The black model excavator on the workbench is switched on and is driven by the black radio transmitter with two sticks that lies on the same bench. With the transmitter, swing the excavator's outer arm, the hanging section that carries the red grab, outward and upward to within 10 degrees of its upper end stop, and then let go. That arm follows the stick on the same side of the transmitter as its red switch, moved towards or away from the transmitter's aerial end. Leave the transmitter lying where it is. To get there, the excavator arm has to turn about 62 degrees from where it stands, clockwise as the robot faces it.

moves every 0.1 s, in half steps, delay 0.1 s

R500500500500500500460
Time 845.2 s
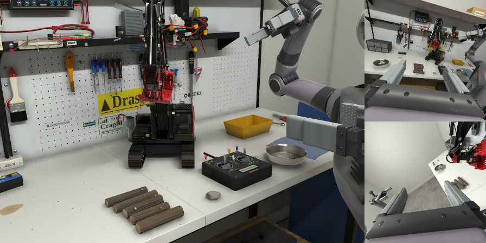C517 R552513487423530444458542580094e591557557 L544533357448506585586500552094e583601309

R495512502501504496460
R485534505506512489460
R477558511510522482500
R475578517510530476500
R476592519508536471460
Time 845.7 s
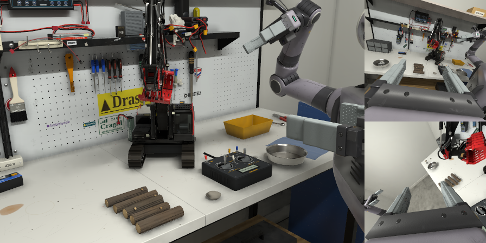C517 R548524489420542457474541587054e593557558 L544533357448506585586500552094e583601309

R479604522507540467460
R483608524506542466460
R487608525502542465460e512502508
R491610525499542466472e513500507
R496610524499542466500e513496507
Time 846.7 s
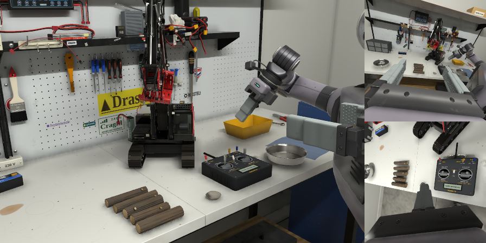C517 R544582503449585513564527572000e595559559 L544533357448506585586500552094e583601309

R502596530506538483500e489512494
R498576525508530488500e487508495
R495554521506522494500
R495532513505514498500
hold
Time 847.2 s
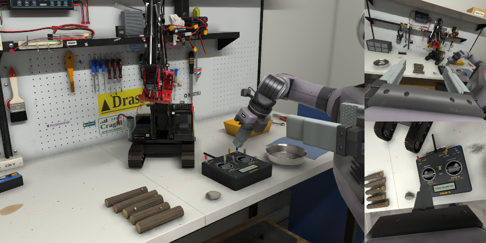C517 R543600509463588529582516555000e593562558 L544533357448506585586500552094e583601309

hold
hold
hold
R500516500
R497534501
R497548503498500499500
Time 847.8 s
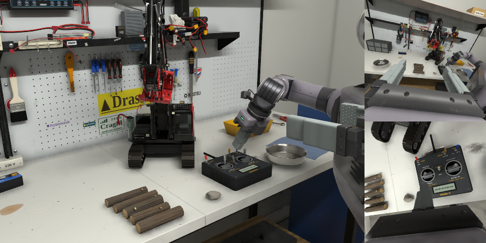C517 R543602509463588530582516555000e592564558 L544533357448506585586500552094e583601309

R494552504
R493548508
R489538513
R488524517
R487516519
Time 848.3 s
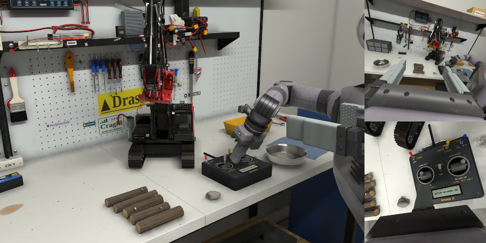C517 R541614511463589529582516554000e595569559 L544533357448506585586500552094e583601309

R487508519
R485502518
R486498516
R488498515
R492500512
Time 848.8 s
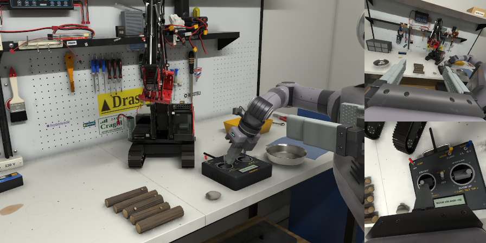C517 R538615515463589529582516554000e597569561 L544533357448506585586500552094e583601309

R492500510
R495500507
hold
hold
hold
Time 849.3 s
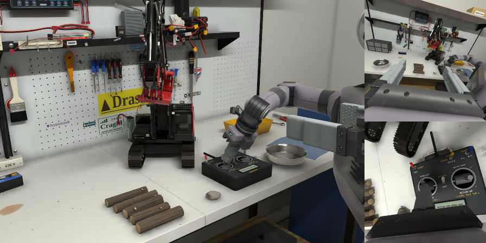C517 R537615517463589529582517554000e598569561 L544533357448506585586500552094e583601309

hold
hold
hold
hold
hold
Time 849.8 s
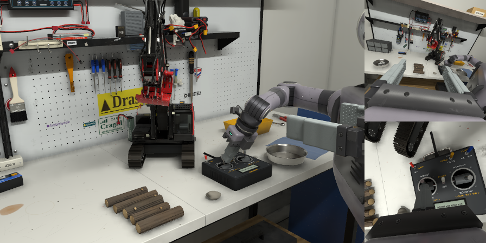C517 R537615517463589529582517554000e598569561 L544533357448506585586500552094e583601309

hold
hold
hold
hold
hold
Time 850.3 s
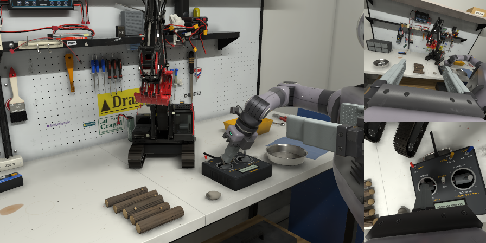C517 R537615517463589529582516554000e598569561 L544533357448506585586500552094e583601309

hold
hold
hold
hold
hold
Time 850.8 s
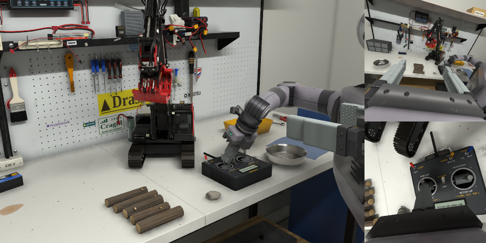C517 R537615517463589529582516554000e598569561 L544533357448506585586500552094e583601309

hold
hold
hold
hold
hold
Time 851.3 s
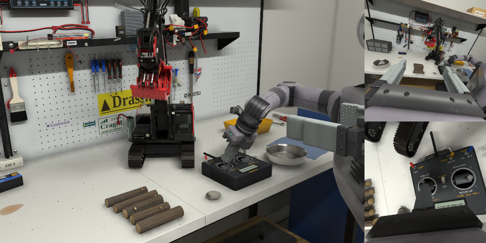C517 R537615517463589529582516554000e598569561 L544533357448506585586500552094e583601309

hold
hold
hold
hold
hold
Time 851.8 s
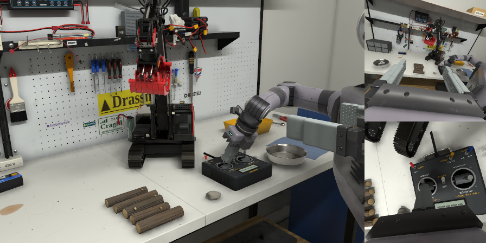C517 R537615517463589529582516554000e598569561 L544533357448506585586500552094e583601309

hold
hold
hold
hold
hold
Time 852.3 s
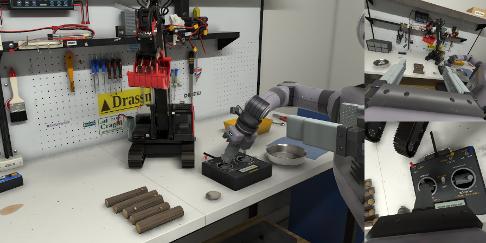C517 R537615517463589529582516554000e598569561 L544533357448506585586500552094e583601309

hold
hold
hold
hold
hold
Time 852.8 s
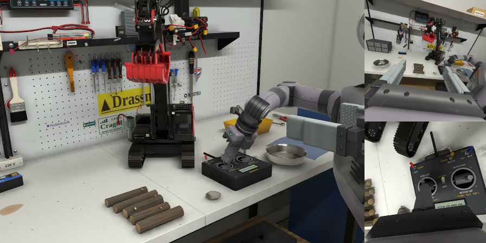C517 R537615517463589529582516554000e598569561 L544533357448506585586500552094e583601309

hold
hold
hold
hold
hold
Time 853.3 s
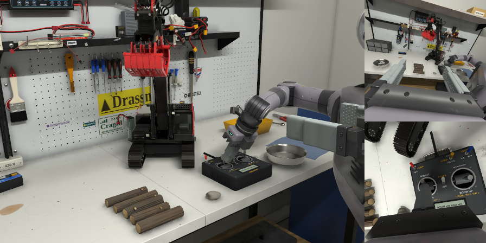C517 R537615517463589529582516554000e598569561 L544533357448506585586500552094e583601309

R509498486500500500540
R521494471500500500540
R525482464500500500540
R528470463500500500540e476482490
R529452459500500500540e474470484
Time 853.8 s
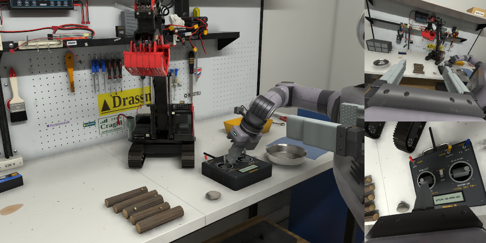C517 R541613512463588529582517554009e594568559 L544533357448506585586500552094e583601309

R530438457500500500540e471456481
R528430461501500498540e473444480
R525426466501500498530e483430483
R519434475e495430485
R512446483498500499500e504442489
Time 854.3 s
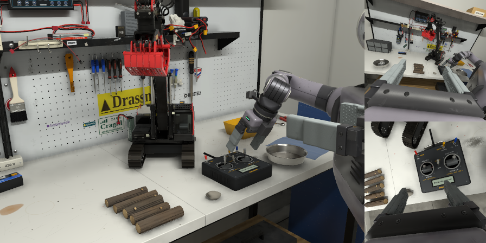C517 R548596502463588529582516555094e589552554 L544533357448506585586500552094e583601309

R508460490e507458492
R504472495e506474496
R501486498e503486497
hold
R500500500
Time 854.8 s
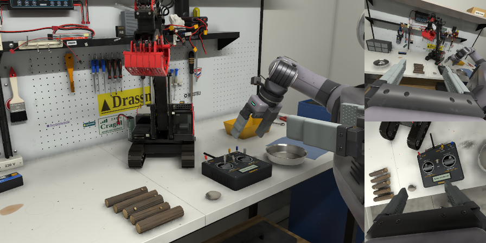C517 R549588500464589529582516554094e590546553 L544533357448506585586500552094e583601309

hold
hold
hold
hold
hold
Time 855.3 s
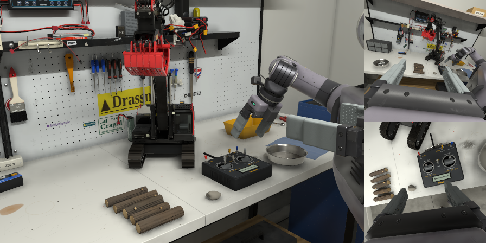C517 R549588500464589529582516554094e590546553 L544533357448506585586500552094e583601309

hold
hold
hold
hold
hold
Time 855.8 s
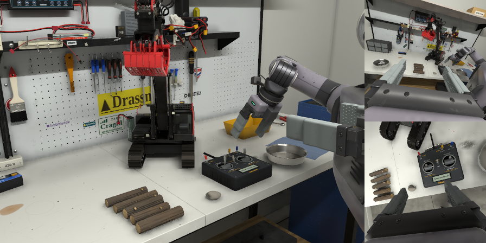C517 R549588500464589529582516554094e590546553 L544533357448506585586500552094e583601309

done
